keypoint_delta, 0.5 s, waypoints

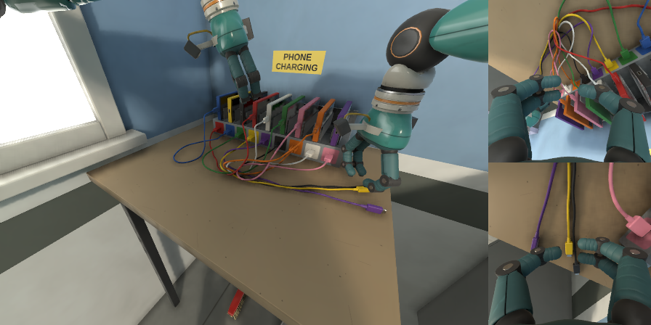R 237 227 289, 0 100 0, -3 0 100, 21, tips 0 -19 129, 12 19 131, -12 19 130. L 8 91 389, 30 95 -3, -20 9 98, 22, tips 0 20 129, 12 -19 131, -12 -19 131. Base. Head 29 32. Camera 252, 0 53 85, 100 0 0

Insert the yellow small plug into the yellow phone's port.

R510512496499499511501499493t500506498i500495498m500495498 L500500500499501505501500496t500500500i500500500m500500500 B500500500
